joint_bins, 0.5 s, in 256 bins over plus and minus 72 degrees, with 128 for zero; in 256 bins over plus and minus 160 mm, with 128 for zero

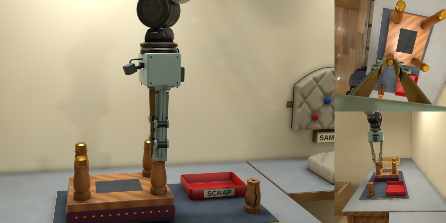R joints 30 40 98 0 42 147, 728 -396 986, 0 0 -100, 5 -100 0, 30. Torso joints 149. Base. Camera 896 626 1268, -18 -97 -18, -98 18 1

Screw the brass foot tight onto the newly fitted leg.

128 128 128 128 128 129 70 128 128 128 128
